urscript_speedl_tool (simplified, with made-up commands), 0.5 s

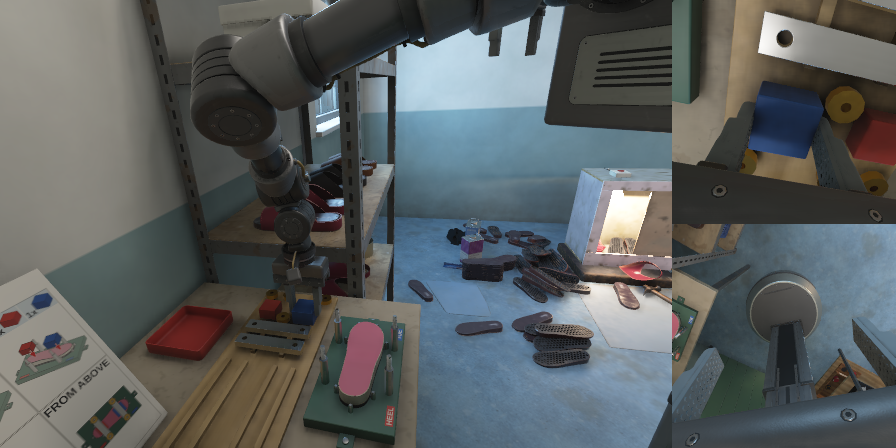R 382 -49 798, 0 100 0, 88 0 48, 110. L -93 449 610, 0 100 1, -97 0 24, 47. Base. Camera 488, -2 38 92, 100 6 0

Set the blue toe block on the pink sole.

right: speedl(in_tool([0.000, 0.000, 0.000, 0.00, 0.00, 0.00]), a=5)
right: rq_move(0)
left: speedl(in_tool([0.008, -0.019, -0.170, 0.00, 0.00, 0.00]), a=5)
left: rq_move(167)
set_base([0.000, 0.000, 0.000])
